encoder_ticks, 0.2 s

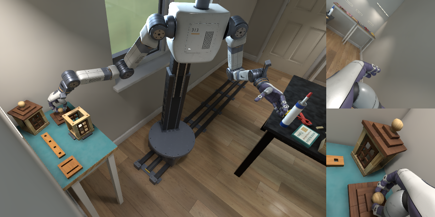R joints -17 28 65 86 6 -74 39, 161 -777 62, 2 1 -100, -11 -99 -1, 21, tips 15 29 124, 24 65 125, 6 64 125, -10 41 58, -21 40 53. L joints -7 23 -1 134 11 -40 99, 528 207 319, 69 -71 -13, -72 -69 -1, 96, tips 15 12 123, 21 -106 124, 4 -106 125, -13 -107 122, -28 -104 102. Torso joints 802. Base. Camera 971 -423 815, -68 21 -70, 22 97 8
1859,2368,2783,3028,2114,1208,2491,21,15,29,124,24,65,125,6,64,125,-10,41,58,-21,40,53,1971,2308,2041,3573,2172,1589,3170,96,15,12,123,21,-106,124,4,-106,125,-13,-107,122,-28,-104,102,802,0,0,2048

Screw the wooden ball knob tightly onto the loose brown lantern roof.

1997,2387,2752,2957,1879,1052,2762,6,15,38,122,23,59,124,6,60,124,-10,41,57,-21,41,51,1972,2307,2041,3574,2172,1588,3170,96,15,12,123,21,-106,124,4,-106,125,-13,-107,122,-28,-104,102,802,0,0,2048
